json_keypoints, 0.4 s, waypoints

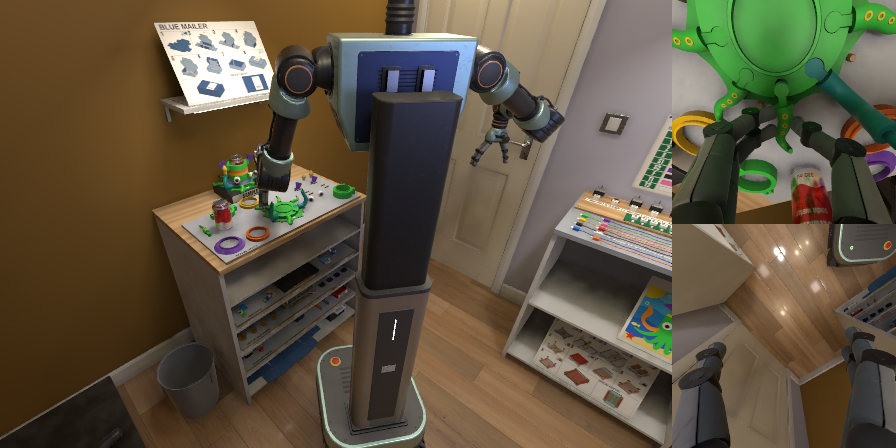R 424 -592 1078, 0 0 -100, 0 100 0, 126, tips 0 -75 146, 12 74 147, -12 74 147. L 460 376 916, -3 15 -99, -100 -8 2, 13, tips 0 15 144, 12 -15 146, -12 -14 146. Base. Camera -809 295 1625, 83 -15 -54, -17 -99 1
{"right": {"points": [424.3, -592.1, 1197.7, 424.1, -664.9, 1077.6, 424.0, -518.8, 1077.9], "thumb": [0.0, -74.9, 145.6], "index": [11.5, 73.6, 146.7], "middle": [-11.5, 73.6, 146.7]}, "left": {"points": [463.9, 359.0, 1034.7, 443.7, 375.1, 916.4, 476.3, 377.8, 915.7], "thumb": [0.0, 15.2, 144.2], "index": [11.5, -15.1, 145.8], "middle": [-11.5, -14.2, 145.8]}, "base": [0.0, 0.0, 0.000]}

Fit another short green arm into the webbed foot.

{"right": {"points": [424.6, -591.9, 1197.6, 424.3, -664.7, 1077.5, 424.3, -518.6, 1077.8]}, "left": {"points": [464.0, 357.9, 1030.1, 449.6, 374.3, 911.7, 469.8, 376.1, 911.2], "thumb": [0.0, -0.7, 137.0], "index": [11.5, -2.2, 140.8], "middle": [-11.5, -1.5, 140.9]}, "base": [-0.1, 0.1, 0.000]}
